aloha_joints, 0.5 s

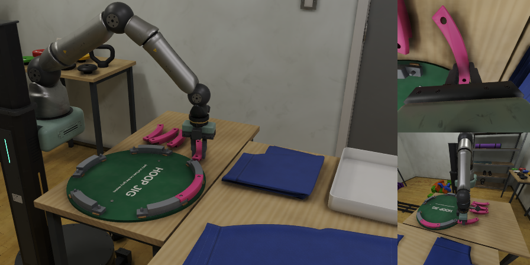R joints 83 52 4 87 -4 42 -90, 134 -581 12, 0 0 -100, 21 -98 0, 25. Torso joints 491. Camera -1066 -1135 685, 83 38 -41, 42 -91 0
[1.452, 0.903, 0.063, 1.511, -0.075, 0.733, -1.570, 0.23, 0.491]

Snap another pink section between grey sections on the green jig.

[1.495, 0.805, 0.106, 1.534, -0.101, 0.812, -1.698, 0.00, 0.491]
